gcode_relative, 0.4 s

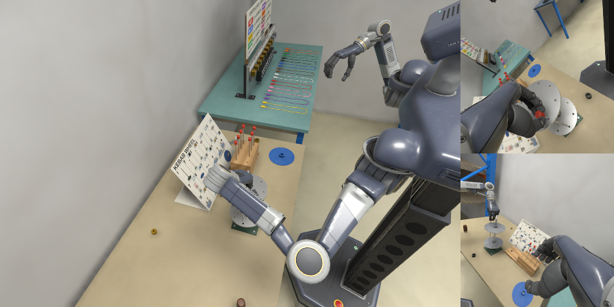R 332 -291 1233, 0 42 -91, 79 55 26, 50, tips 15 14 124, 21 80 125, 4 79 126, -12 80 122, -28 82 109. L 435 308 1016, 1 -2 -100, 0 100 -2, 7, tips 15 -34 124, 24 -54 125, 6 -57 125, -10 -43 56, -22 -42 51. Base. Camera 165 760 1753, 41 -58 -71, -84 -55 -4

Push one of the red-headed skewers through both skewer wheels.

T1 G91 G1 X0.0 Y0.0 Z0.0 A0.0 B0.0 C0.0 S49.8
T2 G91 G1 X0.3 Y0.5 Z-10.2 A0.0 B0.0 C0.0 S0.0
